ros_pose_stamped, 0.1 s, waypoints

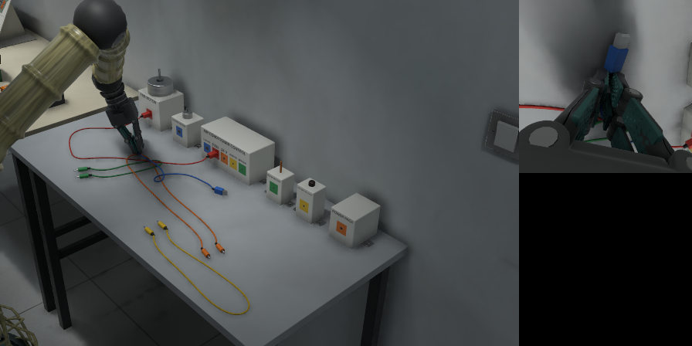R 694 62 22, 20 -26 -94, 78 -54 32, 6. Base. Camera -79 -1534 1005, 53 67 -53, 79 -61 2
pose: {position: {x: 0.6944, y: 0.0621, z: 0.0221}, orientation: {x: 0.878, y: 0.449, z: 0.033, w: 0.164}}
gripper: {position: 0.0059}
base: {forward: 0.0000, left: 0.0000, turn_left: 0.000}

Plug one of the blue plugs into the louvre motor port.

pose: {position: {x: 0.6932, y: 0.0634, z: 0.0165}, orientation: {x: 0.884, y: 0.460, z: -0.037, w: 0.067}}
gripper: {position: 0.0038}
base: {forward: 0.0001, left: 0.0000, turn_left: 0.000}
